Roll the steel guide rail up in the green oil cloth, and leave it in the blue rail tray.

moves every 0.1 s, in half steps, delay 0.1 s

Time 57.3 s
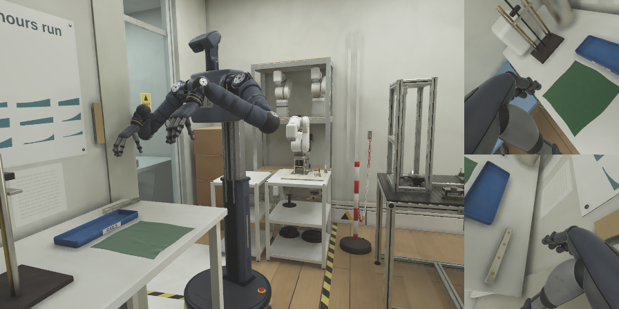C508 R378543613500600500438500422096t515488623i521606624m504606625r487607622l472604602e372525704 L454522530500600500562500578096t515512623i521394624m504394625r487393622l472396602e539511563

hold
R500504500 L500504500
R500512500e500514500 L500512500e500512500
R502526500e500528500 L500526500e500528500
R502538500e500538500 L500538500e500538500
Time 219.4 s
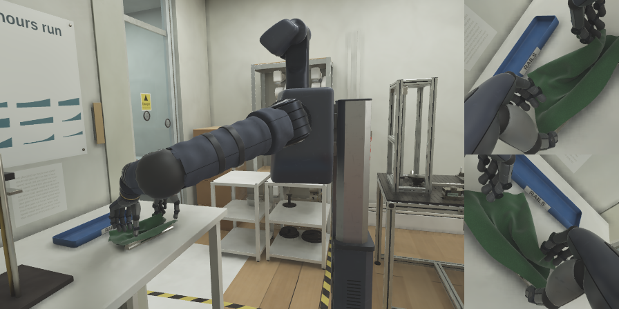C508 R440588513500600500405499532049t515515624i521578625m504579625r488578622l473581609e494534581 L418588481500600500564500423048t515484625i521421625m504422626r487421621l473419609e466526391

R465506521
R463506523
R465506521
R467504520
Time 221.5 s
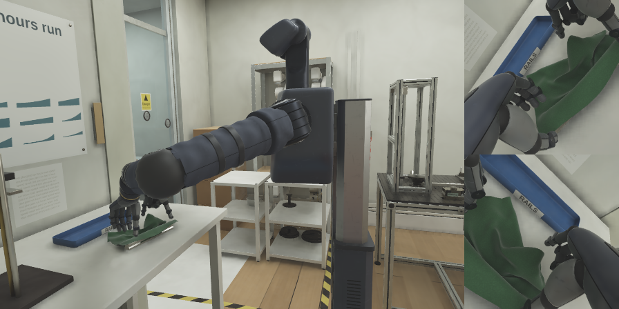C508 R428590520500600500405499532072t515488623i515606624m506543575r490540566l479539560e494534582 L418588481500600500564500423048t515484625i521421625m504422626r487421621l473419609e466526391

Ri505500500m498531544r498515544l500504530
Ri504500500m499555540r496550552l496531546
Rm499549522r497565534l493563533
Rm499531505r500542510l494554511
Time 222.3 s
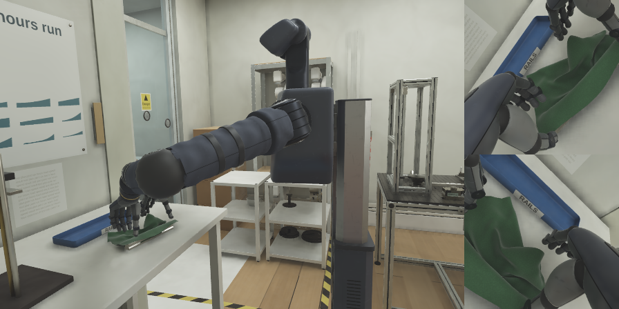C508 R428590520500600500405499532096t515488623i521605624m504606626r487605622l473599605e494534582 L418588481500600500564500423048t515484625i521421625m504422626r487421621l473419609e466526391

R526490485500496500500t500516502i500483502m500488500r500488500l500488504e499492504
R535488479500494500500t500514501i500485501m500489500r500489500l500488503
R535492479t500509500i500489500m500489500r500489500l500494501
R531498480t500509500i500490500m500489500r500488500l499500499
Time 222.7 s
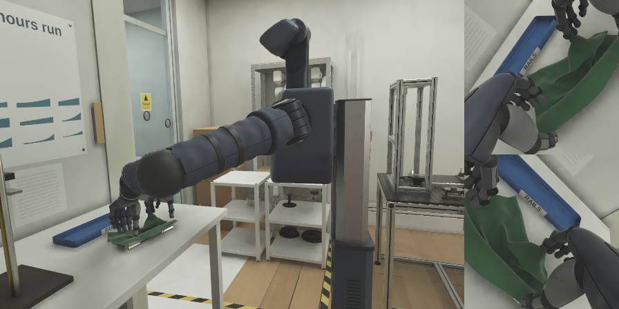C508 R434589517499600500404499529072t515504625i521588626m504594626r488593622l473584611e494533582 L418588481500600500564500423048t515484625i521421625m504422626r487421621l473419609e466526391

R526500483t500510500i500496500m500488500r500488500l499503498
R521502486i500496500m500494500r500495500l499504498
R516504491t500506499i500494499m500498499r500495500l499497498
R511502494t500499500i500498500m500497500r500498500l499501499
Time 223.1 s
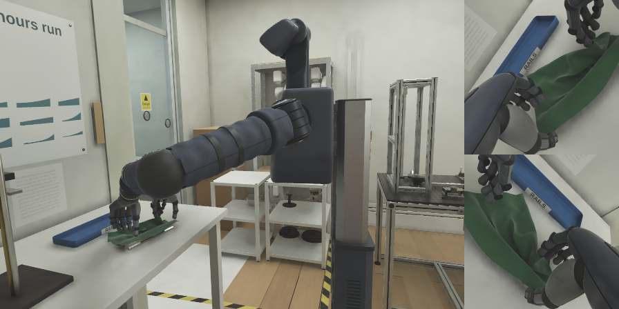C508 R439589514499600500404499529052t515514625i521580626m504582626r488581622l473582611e494534582 L418588481500600500564500423048t515484625i521421625m504422626r487421621l473419609e466526391

Rt500507499i500496500m500496500r500494500l499499498
Rt501519497i500490499m500493499r500495500l500495499
R500500500t500499500i500501500m500499500r500501500l500499499
Rr500504500l500502500
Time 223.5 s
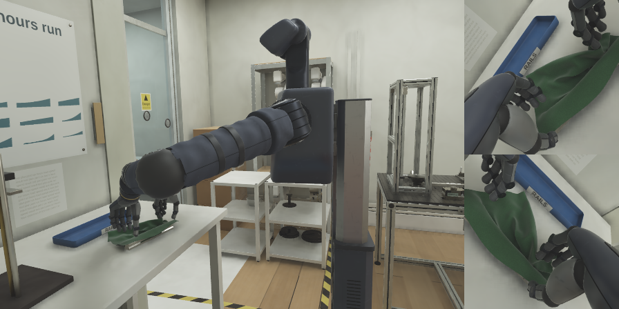C508 R440589513499600500404499529037t515523624i521573625m504577625r488575622l473579609e494535581 L418588481500600500564500423048t515484625i521421625m504422626r487421621l473419609e466526391

hold
hold
hold
hold
R500500502498500491500
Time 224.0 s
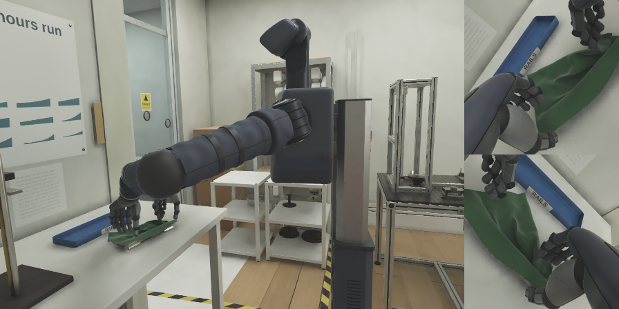C508 R440589513500600500404499529048t515515625i521578625m504578625r488579622l472581609e494535581 L418588481500600500564500423048t515484625i521421625m504422626r487421621l473419609e466526391

R499502504493500482500
R497506505491500474500
R496512507492500470500e496492497
R493516507490498469500
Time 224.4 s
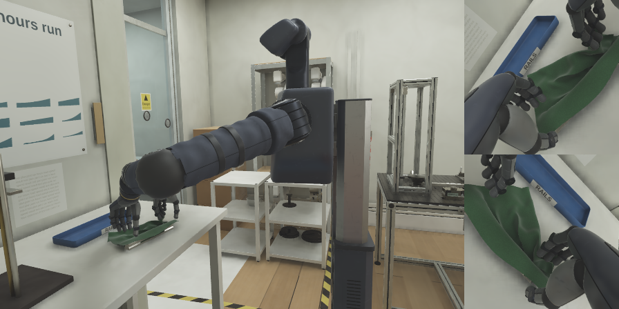C508 R440590514511599497405512529048t515515625i521578625m504578625r488579622l472581609e494535581 L418588481500600500564500423048t515484625i521421625m504422626r487421621l473419609e466526391

R489520506491500474500
R483520511494500480500
R476512516496500489500
R474506517499500496500
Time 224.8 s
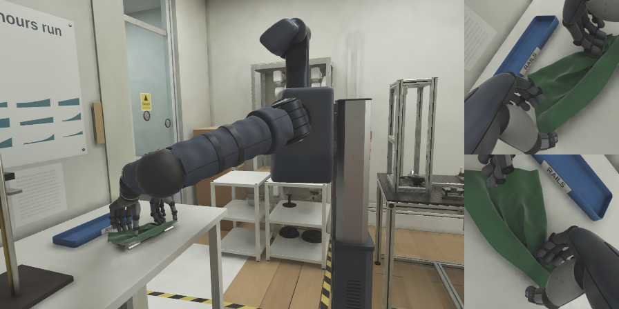C508 R438594515531595491409532528048t515515625i521578625m504578625r488579622l472581609e493535579 L418588481500600500564500423048t515484625i521421625m504422626r487421621l473419609e466526391

R472502517
R472498517
R472492517501500504500
R482478511502500511500
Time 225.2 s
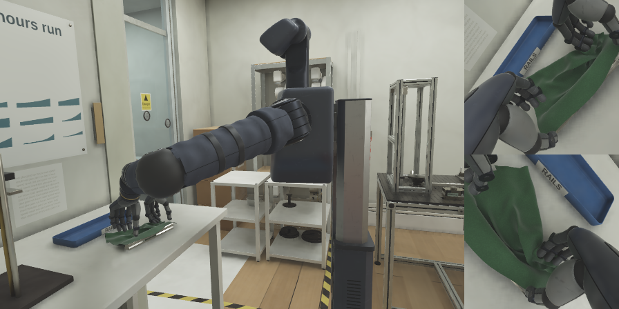C508 R432594519533594490410534527048t515515625i521578625m504578625r488579622l472581609e492534578 L418588481500600500564500423048t515484625i521421625m504422626r487421621l473419609e466526391

R493464505505500517500
R511462494508500522500e502482519
R526470485509500526500e503484517
R538486475509500526500
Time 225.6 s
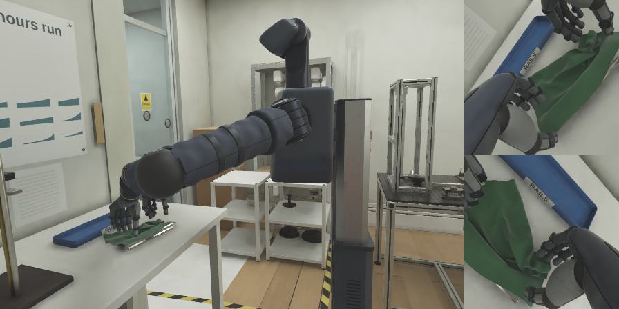C508 R430588520522597494407523528048t515515625i521578625m504578625r488579622l472581609e493531581 L418589482500600500564500423048t515484625i521421625m504422626r487421621l473419609e466526391

R543500470507500524500
R541508472504500519500
R531506478503500515500
R517504489502500509500
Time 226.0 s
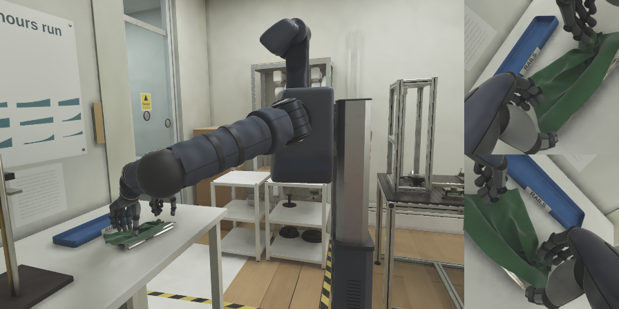C508 R438587515504600499404504529048t515515625i521578625m504578625r488579622l472581609e494533582 L418588481500600500564500423048t515484625i521421625m504422626r487421621l473419609e466526391

hold
hold
hold
R499518506 L505514495500498500500
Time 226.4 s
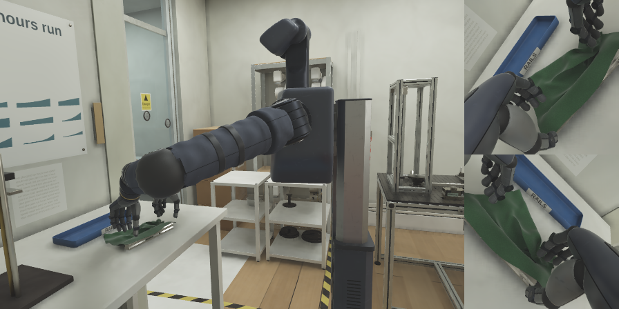C508 R440587513500600500404500529048t515515625i521578625m504578625r488579622l472581609e494534582 L418588481500600500564500423048t515484625i521421625m504422626r487421621l473419609e466526391

R498538510 L510530492500494500500
R500542508 L507536493
R499534504 L502532498
R500528500 L502528500
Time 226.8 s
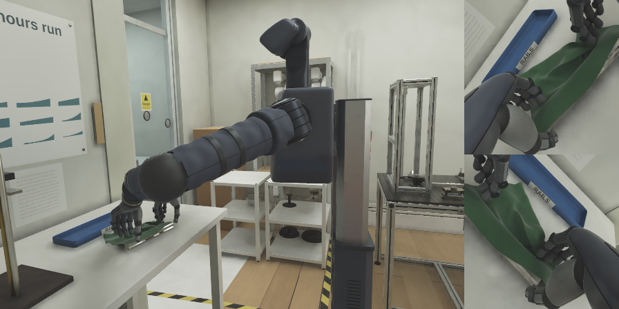C508 R439594515500600500404500529048t515515625i521578625m504578625r488579622l472581609e495537582 L419593480500600500565500424048t515484625i521421625m504422626r487421621l473419609e468528390

R500522500e499504496 L500522500
R500516500 L500518500e500502502
R500510500 L500512500e500500500
R502506500 L500504500
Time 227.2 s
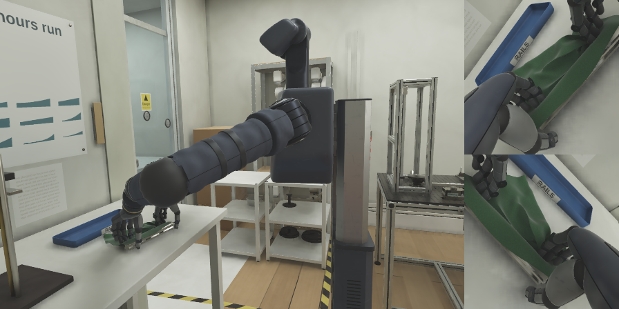C508 R439599515500600500404500529048t515515625i521578625m504578625r488579622l472581609e496538581 L419599480500600500566500424048t515484625i521421625m504422626r487421621l473419609e468530391

L502502500
hold
hold
Rt500506500i500496500m500496500r500496500l500497500 Lt500495500i500504500m500505500r501504500l500503500
Ri500495500m500495500r500495500l500496500 L498500502t500494500i500505500m500506500r501505500l500504500
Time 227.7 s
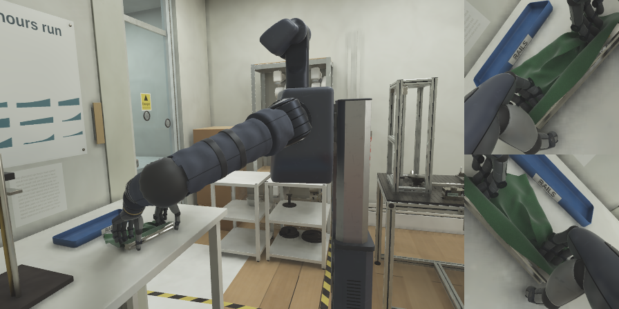C508 R440599515500600500404500529048t515515625i521578625m504578625r488579622l472581609e496539581 L419599480500600500566500424048t515484625i521421625m504422626r487421621l473419609e468531391

Rt500506500i500495500m500495500r500495500l500496500 L495500503t500494500i500505500m500506500r500505500
R498500500t500505500i500495500m500495500r500495500l500496500 L495498503t500495500i500505500m500506500r500504500l500504500
R498500502t500504500i500495500m500495500r500495500l500496500 L495498503t500496500i500505500m500506500r500504500l500504500
Rt500505500i500495500m500495500r500495500l500496500 L495500503t500496500i500505500m500506500r500504500l500504500
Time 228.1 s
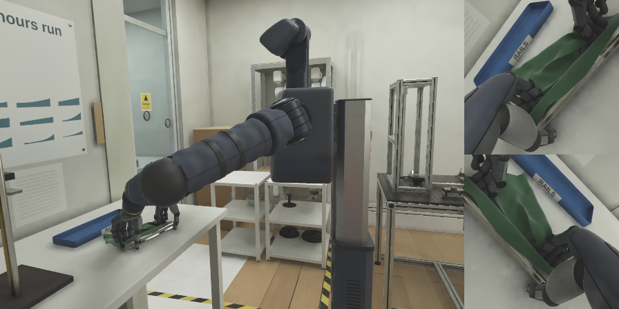C508 R439600515500600500404500529035t515522625i521572625m504572625r488573622l472576609e496539581 L418599481500600500565500424034t515478625i521427625m504430626r488427621l473424609e467531392

Rt500505500i500494500m500495500r500494500l500496500 L495500503t500495500i500505500m500506500r500504500l500504500
Rt500505500i500494500m500495500r500494500l500495500 Lt500495500i500505500m500506500r500504500l500504500
R500500500t500505500i500493500m500495500r500494500l500495500 L498500502t500495500i500505500m500506500r500504500l500505500
R500500500t500500499i500492500m500495500r500494500l500495500 Lt500500499i500506500m500507499r500504500l500505500
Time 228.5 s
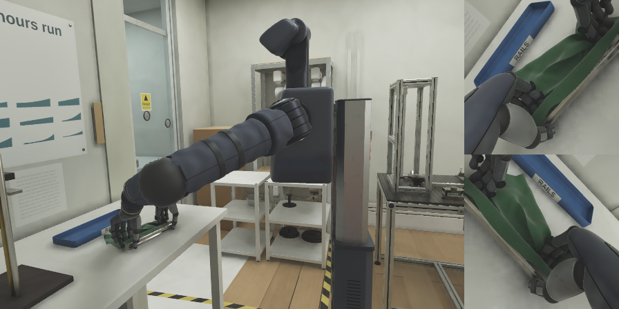C508 R439599515500600500404500529024t515528625i521568626m504566626r488565622l472571609e496539581 L417599481500600500566500424023t515473625i521432626m504437626r488432621l473429609e467531393

Rt500500499i500496499m500495500r500494500l500494500 Lt500500499i500506500m500507499r500504500l500505500
Rm500494499r500494500l500494500 Li500507500m500508499r500504500l500505500
Rm500494500r500494500l500494500 Li500508499m500507499r500504500l500506500
Rt499501500r500494500l501494500 Lt499498500i500509499m501503499r500504500l500506500
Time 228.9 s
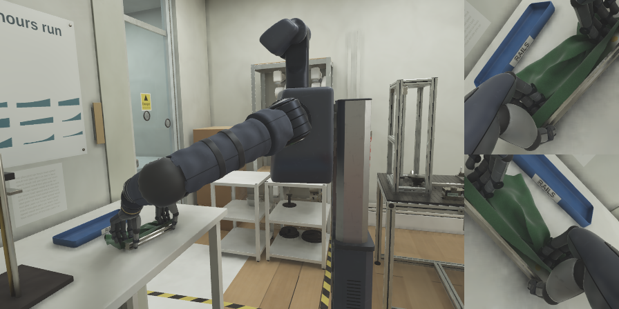C508 R439599515500600500404500529022t516525625i521565626m504560626r488558622l472563609e496539581 L417599482500600500566500424022t516476625i521437626m503442627r488437621l473436609e467531393

Rt499502500m500499500 Li500509499r500504500l500506500
Rt501518495i500490497m500495497r500501499l500497500 Lt500489498i499508498m501505498r500509500l500509500
Rt503534488i499482494m500490495r500501499 Lt501472492i499516494m500510496r500510500
Rt505544480i499476491m500487494 Lt503458483i498524489m500514494r500508500l500505499
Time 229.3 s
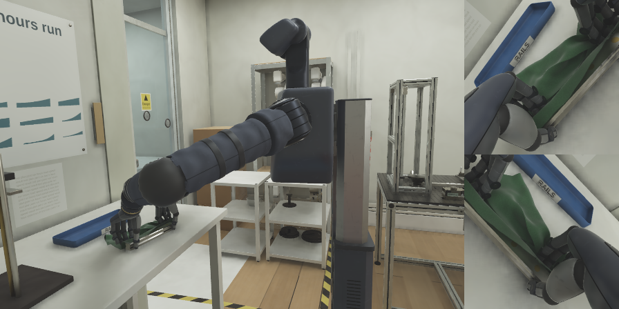C508 R439599515500600500404500529021t516525625i521564626m504559626r487553622l473557609e496539581 L417599482500600500566500425021t516478625i521440627m504444626r488444622l472444610e467531393

Lt504454480i498527488m501515493
Ri498475490m501487494r500499500l500499500 L502500500500500500500t503454479m502515492r500503500l500502500
Rt503543480i497474490m501486494r500498500l500498500 Li496527487m502516492r500503499
Lt503454479i497528487m500517492
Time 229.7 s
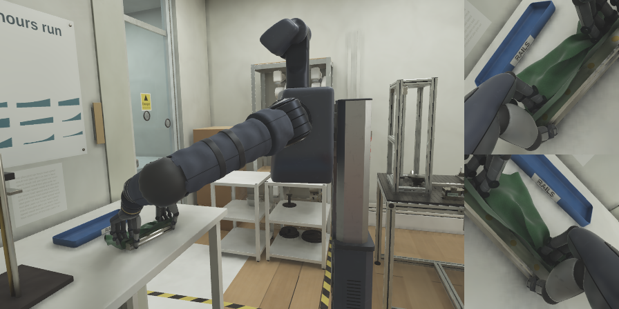C508 R439599515500600500404500529019t517527624i522564626m504558626r487554621l472556610e496539581 L417599481500600500566500425018t518475625i522440627m505444627r487450623l472450609e467531393

Rt503544479m501485494r500498500l501498500 Li497529487m499518492
Rt501546478m501486494r500498500l501497500 Lt503453478
Rt501547478i488475490 Lt502452478m498518491
Ri488474490r500498500 L501502504i496529487
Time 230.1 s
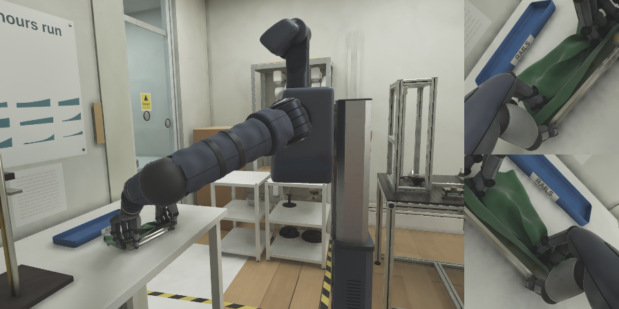C508 R439599516500600500405500530018t520526625i532563626m504555626r487551621l473553610e496539582 L417599481500600500566500425018t519476625i523441627m508445627r487452622l472451609e467531393

Rm501486494 Lt502451478m499518491
Ri492472489m501485493l500499500 Li497530487m502518491
R496502497500498500500t502545478i502472488r500499500 Lt503450477m503519491
Rt502546478m501483492 Li497531486
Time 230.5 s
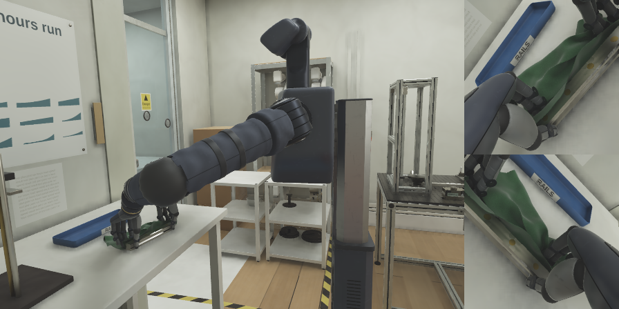C508 R439599515500600500404500529017t519528625i518562627m504557627r487549621l473552610e496539581 L417599481500600500566500425018t518476625i521441627m503446628r487451622l472451609e467531393

Rr500499500l500499500 Li498531486
Rm501483492
R496494497502500502500 L499496504502500502500t503449477i497531486
R494484499503500507500t502547477i500471487r500499500 L499486506505500505500
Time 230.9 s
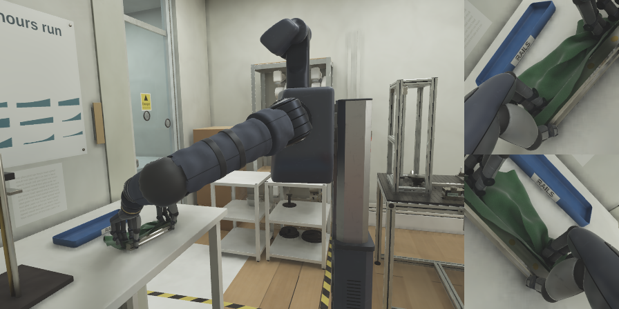C508 R439599515500600501404500529017t519528625i519562627m503557627r487548621l473550610e496538581 L417599481499600500566500425018t519477625i522442628m503446628r487452622l472451609e467531393

R487466503506500511500i500470488m504483492l500499500 L490468510508500510500i497532486
R480448510509498516500r500499500 L482450517509500514500t502449476i497533485
R473438513511498518500i498468487m505482492 L477438522511500518500m503520489
R468436518510498520500t502548476m505482491 L470434525512500519500i497534485
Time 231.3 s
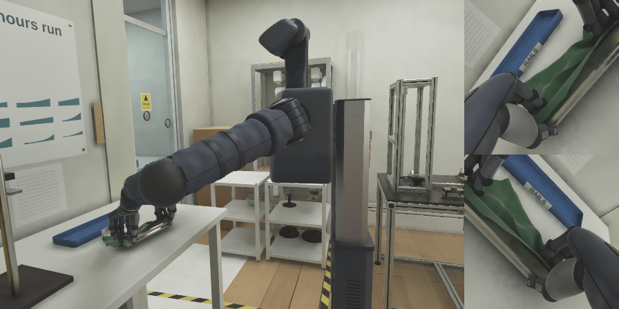C508 R436594517493600505405492529017t519529625i522563628m500556628r487548621l472550610e495536582 L414594482493600504566508425017t519475625i521441628m503445629r487451622l472451609e468530391

R459434520510498520500m505481491e489460506 L464434527512500519500e493486505
R455432521511498518500t502548476i497467486m502480490 L459434528512500519500
R451430521509496516500 L459432530513498517500
R451432521509494516500 L457430532511498517500
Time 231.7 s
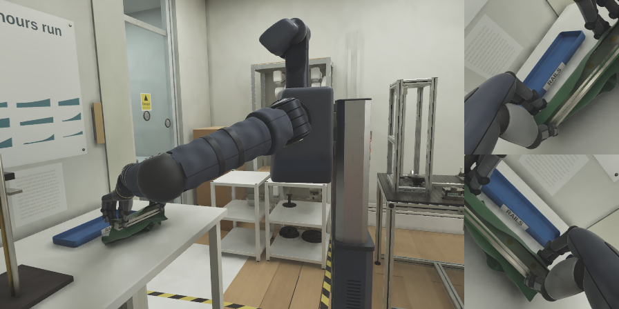C508 R428581523480597514407477527017t522527626i522562628m507557629r487547621l472549610e493529583 L406581487480597512564522427017t519476626i521442628m502447629r487452622l472451609e467528392

R448432524509494518500 L455428532511498518500
R448434524509496518500t501550476e494462507 L457430532511498517500
R455440519507496514500 L462440527509498514500
R465450513506496511500 L471450523508498512500
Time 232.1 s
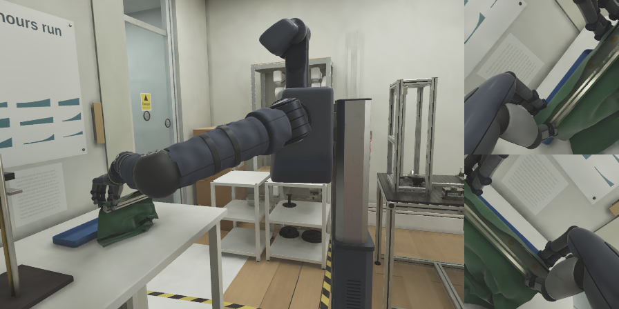C508 R417568528468593520409464522017t521527626i521562628m504556628r487547621l472549610e492522585 L396568493469593518563534430017t519476626i521442628m502447629r487452622l472451609e464527396

R480468506t501550475m501480490 L485466515506498509500
Ri498468486
hold
hold
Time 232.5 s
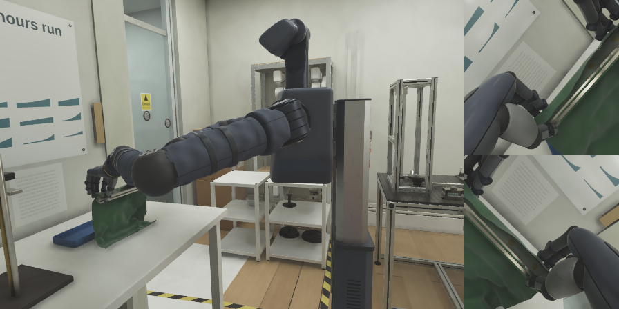C508 R412563531464591522411460520016t520528626i521562628m503556629r487547621l472549610e492519586 L391563495464591521562540433017t519476626i521442628m502446629r487452622l472451609e462527398

R499492496m503480489
Ri499467485
R506498493498498500500 L508496502500502500500
R517510487496498497500t502551475 L522506494498500498500
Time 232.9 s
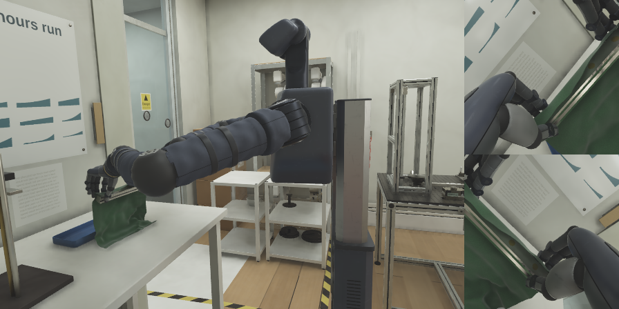C508 R412562531464591522411460520016t519528626i520562628m501556629r487547621l472549610e492519586 L391563495464591521562540433017t519476626i521442628m502446629r487452622l472451609e462527398

R529524479495496495500 L533520486497498493500e509500484
R538536473494496491500 L545532481496498491500e512500480
R545540470492496488500 L550540477494498489500
R547544471492496488500t502551474m504479489 L552542476495496487500
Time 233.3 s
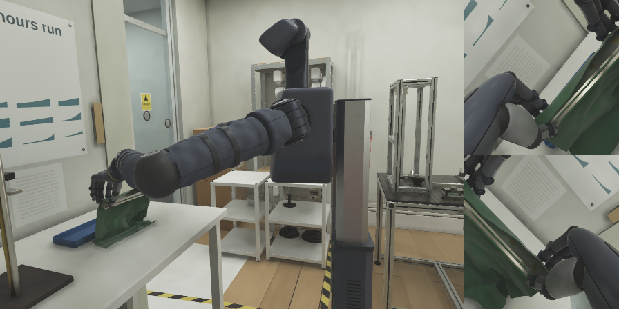C508 R417568528468593519408465519016t519528626i520562628m501556629r487547621l472549610e493522586 L397568492468593518565535433017t519476626i521442628m502446629r487452622l472451609e464527395

R544544472492496488500e503520496 L551540478495496487500
R542542474491496486500 L549540479494498489500
R540540473491496486500 L544540483495500487500
R538540475491498486500 L542540484493500486500
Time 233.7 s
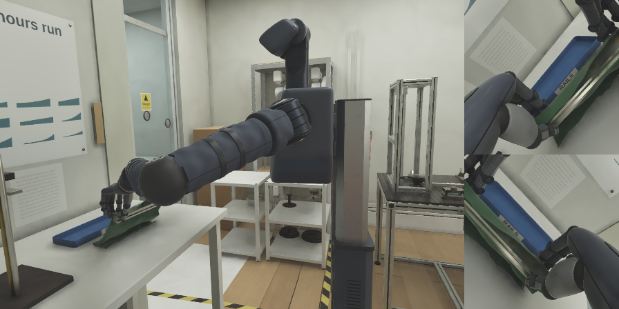C508 R427579523477596513405475519016t520528626i520562628m503556629r487547621l472549610e494527586 L408578486476596512570526433017t519476626i521442628m502446629r487452622l472451609e468530390

R535538477493498486500 L540538486493500486500
R535538477493498486500 L540538486493500484500
R533536478491500486500e503516495 L537536487493500484500
R533536478491500486500 L537536487495502487500
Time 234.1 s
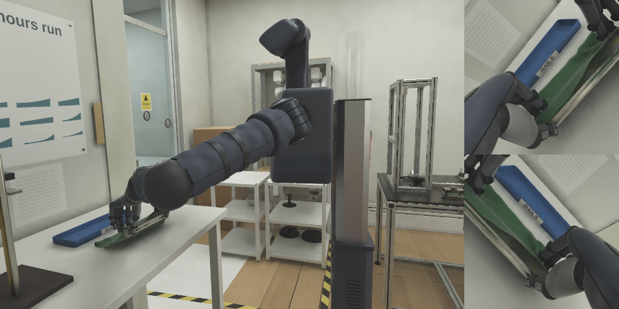C508 R435589518487599507403486519016t520528626i520562628m503556629r487547621l472549610e495533585 L416588481487599506572514432017t519476626i521442628m502446629r487452622l472451609e470531388

R531532480492500488500 L537532489495502487500
R529524479494500491500 L533526488496500489500
R526516481495498493500 L531518490497500493500
R524510482495498495500 L528512491499502496500
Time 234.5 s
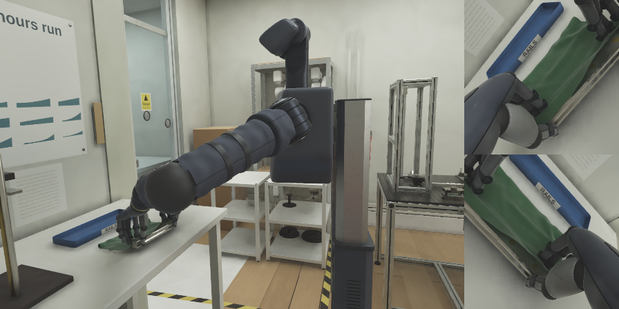C508 R442597515496600503402496520016t520528626i520562628m503557629r487547621l472549610e497537584 L423596478496600502573504432017t519476626i521442628m502446629r487452622l472451609e472532387

R519506486496500497500 L524508495499502496500
R517504487 L519504498
R513506488498500498500 L515504499
L510504502500500498500
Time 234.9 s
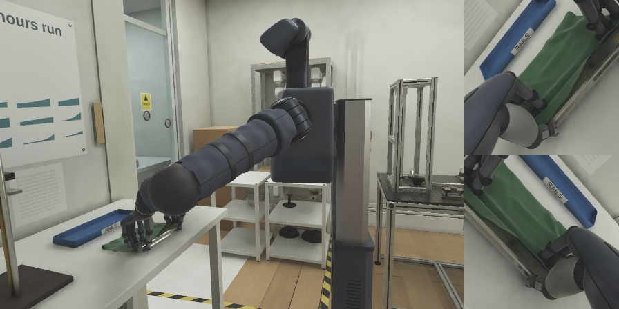C508 R446599512499600501402498519016t520528626i520562628m503557629r487547621l472549610e497539583 L428599475499600500573501432017t519476626i521442628m502446629r487452622l472451609e473533385

hold
hold
R501506494498496498500t502548477i499470488m502482491 L505504503500500498500t502451478i497529487m503516491
R501504494t499537485i500479492m501490493r499508502l498507501 L505502503500498498500t500460485i498520492m502508494r500493501l498493501
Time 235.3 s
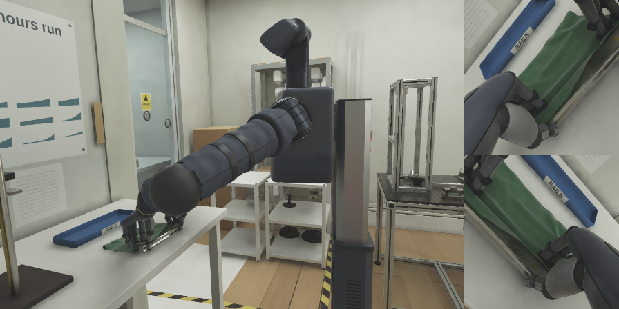C508 R447599512499600501402499520016t520528626i520562628m503557629r487547621l472549610e497539583 L428599475499600500573501432017t519476626i521442628m502446629r487452622l472451609e474533385

R502500492496496497500t495509497i501504499m499509497r499521502l497522502 L505500505499498496500t497486496i500498498m502489497r499482502l497480502
R500496492495496497500t493486498i500518499m498521497r500528501l499529500 L501494504t496507499i501482498m502477498r500472501l500473500
R495492497497498495500t494481498i500518497m499522498r500526499l501522499 L497492505499500496500t498513499i502482498m501478498r501481500
R491492502497500495500t496479498i499515497m499517498r501514498l501511499e495486503 L495490505t498516499i501483497m501484499r502491498l501490499
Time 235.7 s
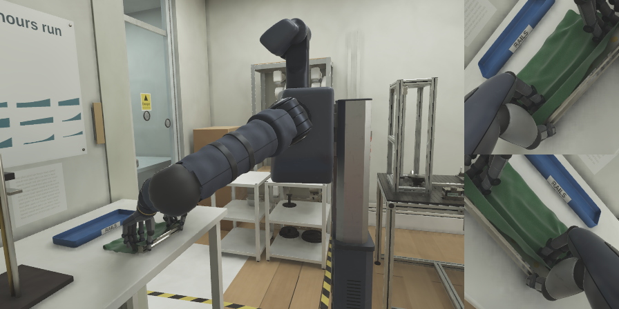C508 R447599511501600500401501517025t518528625i522569627m505567626r486567623l470570611e497539584 L429599475501600500574499433024t516474625i521434627m503435626r486434623l470432611e473533385

R491496504t499492499i499506498m499507499r501507499l502507499 L495496505498500498500t500507499i500493499m501494499r501494499l501493499
R491498506t500499500i499501500 L495498503t500501500i500499500
R491500504 L496500501t500498501
R491502504 L494502501m500501500e495496505
